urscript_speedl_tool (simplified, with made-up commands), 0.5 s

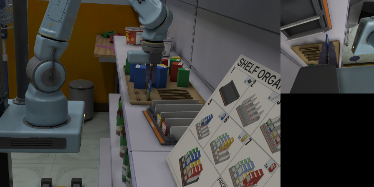R 52 299 1061, 0 100 0, -99 0 -17, 4. Base. Camera 413, 2 31 95, 100 -6 0

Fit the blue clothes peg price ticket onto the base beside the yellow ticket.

speedl(in_tool([0.147, -0.003, 0.060, 0.00, 0.00, -0.05]), a=5)
rq_move(255)
set_base([0.000, 0.000, 0.000])
